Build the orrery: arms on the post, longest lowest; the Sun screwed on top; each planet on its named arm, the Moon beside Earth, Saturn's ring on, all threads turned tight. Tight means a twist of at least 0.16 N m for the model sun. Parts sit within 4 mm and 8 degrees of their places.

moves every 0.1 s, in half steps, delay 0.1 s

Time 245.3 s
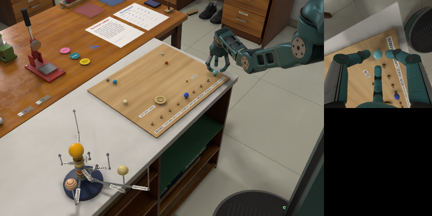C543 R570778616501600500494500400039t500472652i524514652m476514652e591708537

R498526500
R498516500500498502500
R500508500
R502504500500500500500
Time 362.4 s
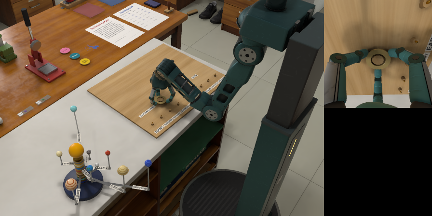C543 R500786566500600500528500404051t500467652i530517652m470517652e556763527

hold
R500478500
R496454497
R482434487502494499500
R464426471500486500500
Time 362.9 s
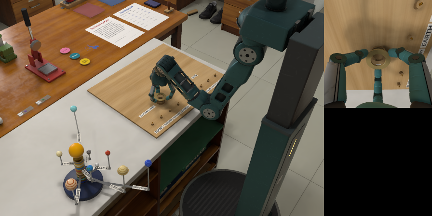C543 R499780566500600500529500404051t500467652i530517652m470517652e554762528

R445432452500480500500
R431444439499474498500
R428454430499472498500
R431458421500472500500
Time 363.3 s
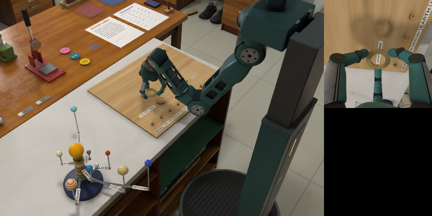C543 R487766555500600500544500410051t500467652i530517652m470517652e540757528

R434462415500472500500
R439466412498470501500
R445468409498472501500
R448470407498472501500
